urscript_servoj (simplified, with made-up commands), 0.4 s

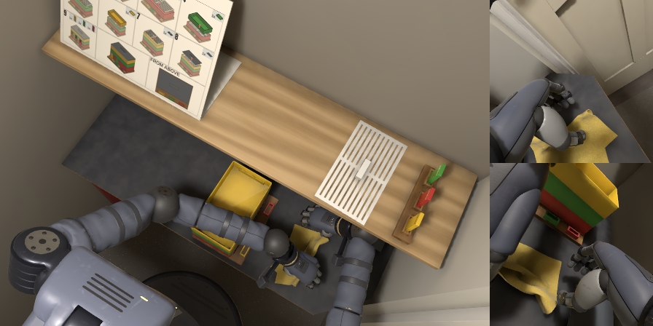R joints 31 34 -28 73 77 -80 -76, 526 -240 785, 0 0 -100, 7 100 0, 44, tips 15 19 124, 21 78 125, 4 78 125, -13 78 122, -27 80 110. L joints 50 -11 -88 66 58 -47 -13, 373 -263 776, -1 0 -100, -2 100 0, 50, tips 15 -14 124, 21 -79 125, 4 -79 125, -12 -80 122, -28 -81 110. Torso joints 724. Base. Camera 160 -166 2115, 31 16 -94, 51 -86 3
right: servoj([0.5356, 0.5888, -0.4960, 1.2797, 1.3489, -1.4032, -1.3318])
right: rq_move(138)
right: set_thumb([0.015, 0.019, 0.124])
right: set_index([0.021, 0.078, 0.125])
right: set_middle([0.004, 0.078, 0.125])
right: set_ring([-0.013, 0.078, 0.122])
right: set_little([-0.027, 0.080, 0.110])
left: servoj([0.8729, -0.1987, -1.5385, 1.1541, 1.0186, -0.8189, -0.2310])
left: rq_move(122)
left: set_thumb([0.015, -0.014, 0.124])
left: set_index([0.021, -0.079, 0.125])
left: set_middle([0.004, -0.079, 0.125])
left: set_ring([-0.012, -0.080, 0.122])
left: set_little([-0.028, -0.081, 0.110])
set_torso([0.724])
set_base([0.000, 0.000, 0.0000])

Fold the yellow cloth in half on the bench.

right: servoj([0.4629, 0.5825, -0.5083, 1.3383, 1.3373, -1.3627, -1.3439])
right: rq_move(134)
right: set_thumb([0.015, 0.016, 0.124])
right: set_index([0.021, 0.077, 0.125])
right: set_middle([0.004, 0.077, 0.125])
left: servoj([0.8559, -0.1982, -1.5717, 1.1376, 0.9832, -0.7764, -0.1928])
left: rq_move(121)
left: set_little([-0.028, -0.082, 0.110])
set_torso([0.723])
